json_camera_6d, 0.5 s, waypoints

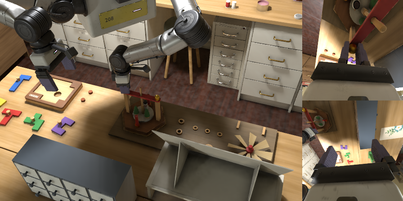R -270 -73 962, 24 75 62, -34 66 -66, 94. L -111 -52 1401, 5 69 72, -4 72 -69, 21. Base. Camera 1149, -5 -70 -72
{"right": {"position": [-0.270, -0.073, 0.962], "rotation": [0.908, 0.053, -0.416, -0.343, 0.664, -0.664], "gripper": 0.094}, "left": {"position": [-0.111, -0.052, 1.401], "rotation": [0.998, -0.011, -0.066, -0.038, 0.719, -0.694], "gripper": 0.021}, "base": [0.000, 0.000, 0.000]}

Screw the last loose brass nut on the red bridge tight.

{"right": {"position": [-0.270, -0.073, 0.962], "rotation": [0.908, 0.053, -0.416, -0.343, 0.664, -0.664], "gripper": 0.094}, "left": {"position": [-0.111, -0.052, 1.401], "rotation": [0.997, -0.002, -0.074, -0.050, 0.719, -0.693], "gripper": 0.036}, "base": [0.000, 0.000, 0.000]}
